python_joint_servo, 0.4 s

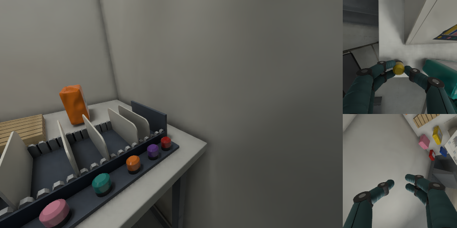R joints 167 -2 105 79 107 100 5, 542 -132 644, 73 46 -50, -66 65 -37, 23, tips 0 -21 145, 12 19 146, -12 20 147. L joints 98 117 -116 94 -62 59 -102, 306 593 38, 1 -14 -99, 7 -99 14, 15, tips 0 16 144, 12 -17 146, -12 -16 146. Torso joints 448. Base. Head -45 24. Camera 171 -65 203, 65 -64 -41, -71 -71 0
right.servo_j([2.907, -0.042, 1.832, 1.374, 1.862, 1.747, 0.095])
right.gripper.move(0.023)
right.move_thumb(0.000, -0.021, 0.145)
right.move_index(0.012, 0.019, 0.146)
right.move_middle(-0.012, 0.020, 0.147)
left.servo_j([1.708, 2.039, -2.024, 1.645, -1.083, 1.027, -1.787])
left.gripper.move(0.015)
left.move_thumb(0.000, 0.016, 0.144)
left.move_index(0.012, -0.017, 0.146)
left.move_middle(-0.012, -0.016, 0.146)
torso.move(0.448)
base.move(0.000, 0.000, 0.000)
head.move(-0.783, 0.420)

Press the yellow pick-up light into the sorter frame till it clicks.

right.servo_j([2.909, -0.041, 1.831, 1.372, 1.862, 1.748, 0.097])
right.move_middle(-0.012, 0.019, 0.147)
left.servo_j([1.800, 2.174, -1.777, 1.713, -1.152, 1.352, -1.671])
left.gripper.move(0.000)
left.move_thumb(0.000, -0.010, 0.130)
left.move_index(0.012, 0.005, 0.137)
left.move_middle(-0.012, 0.005, 0.136)
